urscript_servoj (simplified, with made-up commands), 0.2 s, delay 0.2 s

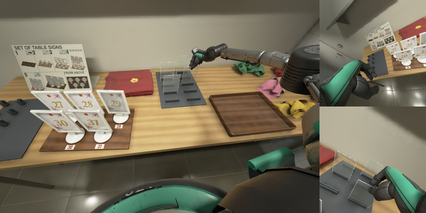R joints 90 54 -107 60 -92 24 -153, 677 -423 158, 23 14 -96, 96 -20 20, 0, tips 15 42 123, 23 51 126, 6 51 125, -10 40 59, -22 41 53. L joints 109 116 -58 123 98 -100 19, 243 472 452, -2 0 -100, -98 -21 2, 22, tips 15 -28 124, 24 -65 125, 6 -65 125, -10 -40 66, -21 -39 60. Torso joints 357. Base. Head -17 48. Camera 89 -23 561, 62 -19 -76, -29 -96 1
right: servoj([1.5637, 0.9377, -1.8739, 1.0400, -1.6009, 0.4216, -2.6718])
right: rq_move(255)
right: set_thumb([0.015, 0.042, 0.123])
right: set_index([0.023, 0.051, 0.126])
right: set_middle([0.006, 0.051, 0.125])
right: set_ring([-0.010, 0.040, 0.059])
right: set_little([-0.022, 0.041, 0.053])
left: servoj([1.9103, 2.0276, -1.0111, 2.1465, 1.7148, -1.7504, 0.3238])
left: rq_move(197)
left: set_thumb([0.015, -0.028, 0.124])
left: set_index([0.024, -0.065, 0.125])
left: set_middle([0.006, -0.065, 0.125])
left: set_ring([-0.010, -0.040, 0.066])
left: set_little([-0.021, -0.039, 0.060])
set_torso([0.357])
set_base([0.000, 0.000, 0.0000])
set_head([-0.2923, 0.8381])

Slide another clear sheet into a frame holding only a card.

right: servoj([1.6403, 0.9691, -1.8516, 1.0863, -1.6124, 0.5121, -2.6719])
right: set_thumb([0.022, 0.085, 0.095])
right: set_index([0.016, 0.026, 0.112])
right: set_middle([0.004, 0.031, 0.111])
right: set_ring([-0.010, 0.041, 0.057])
right: set_little([-0.022, 0.042, 0.051])
left: rq_move(196)
left: set_index([0.024, -0.066, 0.126])
left: set_ring([-0.010, -0.041, 0.065])
